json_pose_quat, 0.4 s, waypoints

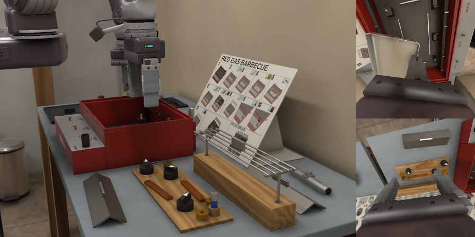R 239 -500 255, 0 0 -100, 0 100 0, 94. L 333 -45 185, -1 1 -100, -94 34 1, 2. Base. Camera -18 -1304 439, 37 89 -27, 92 -39 -2
{"right": {"position": [0.239, -0.500, 0.255], "rotation": [0.001, 0.000, -1.000, 0.000], "gripper": 0.094}, "left": {"position": [0.333, -0.045, 0.185], "rotation": [0.001, -0.573, 0.820, 0.007], "gripper": 0.002}, "base": [0.000, 0.000, 0.000]}

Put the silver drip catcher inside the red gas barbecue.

{"right": {"position": [0.238, -0.500, 0.256], "rotation": [0.000, 0.000, -1.000, 0.000]}, "left": {"position": [0.289, -0.124, 0.125], "rotation": [0.000, -0.673, 0.740, 0.004], "gripper": 0.000}}
